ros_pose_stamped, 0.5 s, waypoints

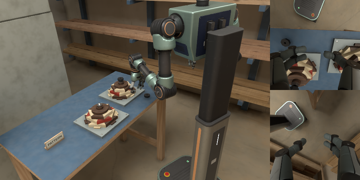R 362 -301 182, 0 0 -100, 86 -51 0, 48, tips 0 -33 146, 12 32 147, -12 32 147. L 340 243 152, 1 0 -100, -35 94 -1, 41, tips 0 30 129, 12 -28 131, -12 -28 131. Base. Camera -736 893 883, 75 -44 -50, -53 -84 -6
right_pose: {position: {x: 0.3615, y: -0.3008, z: 0.1817}, orientation: {x: -0.869, y: -0.495, z: -0.003, w: 0.001}}
right_gripper: {position: 0.0477}
right_thumb: {thumb_x: 0.0000, thumb_y: -0.0329, thumb_z: 0.1456}
right_index: {index_x: 0.0115, index_y: 0.0319, index_z: 0.1467}
right_middle: {middle_x: -0.0115, middle_y: 0.0319, middle_z: 0.1467}
left_pose: {position: {x: 0.3399, y: 0.2434, z: 0.1518}, orientation: {x: -0.177, y: 0.984, z: -0.002, w: 0.007}}
left_gripper: {position: 0.0409}
left_thumb: {thumb_x: 0.0000, thumb_y: 0.0297, thumb_z: 0.1294}
left_index: {index_x: 0.0115, index_y: -0.0284, index_z: 0.1307}
left_middle: {middle_x: -0.0115, middle_y: -0.0282, middle_z: 0.1308}
base: {forward: 0.0000, left: 0.0000, turn_left: 0.000}

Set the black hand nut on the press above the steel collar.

right_pose: {position: {x: 0.3612, y: -0.3010, z: 0.1817}, orientation: {x: -0.867, y: -0.499, z: -0.002, w: -0.002}}
right_gripper: {position: 0.0473}
right_thumb: {thumb_x: 0.0000, thumb_y: -0.0322, thumb_z: 0.1457}
right_index: {index_x: 0.0115, index_y: 0.0322, index_z: 0.1468}
right_middle: {middle_x: -0.0115, middle_y: 0.0324, middle_z: 0.1467}
left_pose: {position: {x: 0.3397, y: 0.2432, z: 0.1519}, orientation: {x: -0.177, y: 0.984, z: 0.000, w: -0.001}}
left_gripper: {position: 0.0405}
left_thumb: {thumb_x: 0.0000, thumb_y: 0.0294, thumb_z: 0.1293}
left_index: {index_x: 0.0115, index_y: -0.0287, index_z: 0.1305}
left_middle: {middle_x: -0.0115, middle_y: -0.0286, middle_z: 0.1307}
base: {forward: 0.0142, left: -0.1260, turn_left: 0.061}
